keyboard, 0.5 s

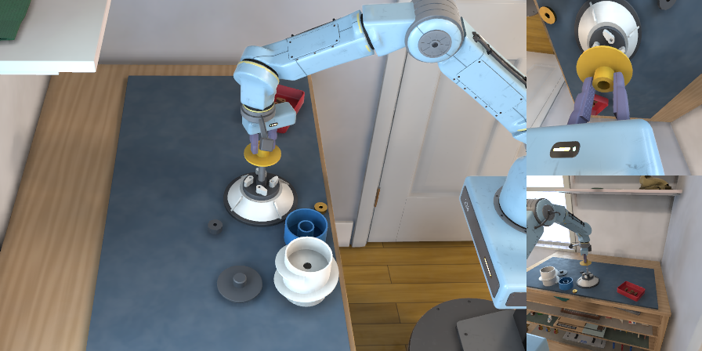R 23 975 1112, 0 100 0, -92 0 -39, 27. Base. Camera 1158, 3 69 72, 100 -4 0

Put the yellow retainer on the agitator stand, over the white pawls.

> d1 f5 w7 x27
